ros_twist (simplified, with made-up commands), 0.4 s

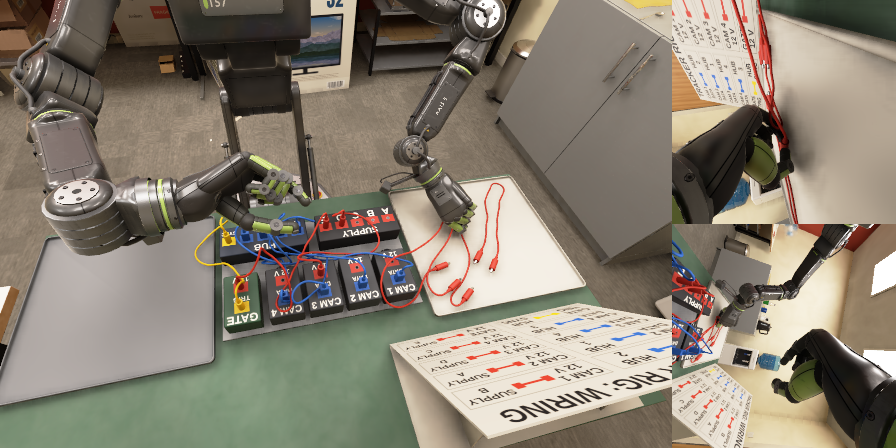R 598 38 288, 44 84 -31, -83 51 22, 13, tips 15 27 124, 15 67 125, 6 43 74, -10 41 66, -22 39 59. L 480 453 8, 4 77 -64, -100 5 0, 2, tips 17 -34 107, 19 -57 108, 6 -45 63, -10 -43 56, -22 -41 51. Base. Camera 848 23 625, -54 16 -82, 21 98 5

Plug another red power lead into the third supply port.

right_twist: {linear: {x: 0.000, y: 0.000, z: 0.000}, angular: {x: 0.00, y: 0.00, z: 0.00}}
right_gripper: {position: 0.013}
right_thumb: {thumb_x: 0.000, thumb_y: 0.000, thumb_z: 0.000}
right_index: {index_x: 0.000, index_y: 0.000, index_z: 0.000}
right_middle: {middle_x: 0.000, middle_y: 0.000, middle_z: 0.000}
right_ring: {ring_x: 0.000, ring_y: 0.000, ring_z: 0.000}
right_little: {little_x: 0.000, little_y: 0.000, little_z: 0.000}
left_twist: {linear: {x: 0.000, y: 0.000, z: 0.060}, angular: {x: 0.00, y: 0.00, z: 0.00}}
left_gripper: {position: 0.000}
left_thumb: {thumb_x: 0.000, thumb_y: 0.011, thumb_z: 0.006}
left_index: {index_x: -0.003, index_y: -0.009, index_z: 0.007}
left_middle: {middle_x: 0.000, middle_y: 0.000, middle_z: 0.000}
left_ring: {ring_x: 0.000, ring_y: 0.000, ring_z: 0.000}
left_little: {little_x: 0.000, little_y: 0.000, little_z: 0.000}
cmd_vel: {linear: {x: 0.000, y: 0.000}, angular: {z: 0.000}}
